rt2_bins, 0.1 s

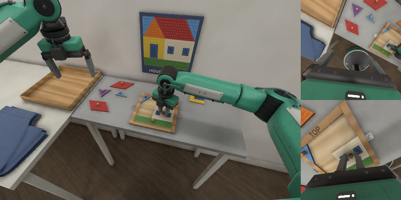R 560 -96 29, -1 1 -100, -67 -74 0, 26. L 560 234 270, 0 0 -100, 0 -100 0, 110. Base. Camera 136 -5 556, 70 -4 -72, -6 -100 0

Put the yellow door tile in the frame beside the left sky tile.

0 128 127 133 128 128 129 195 128 128 128 128 128 128 0 128 128 128
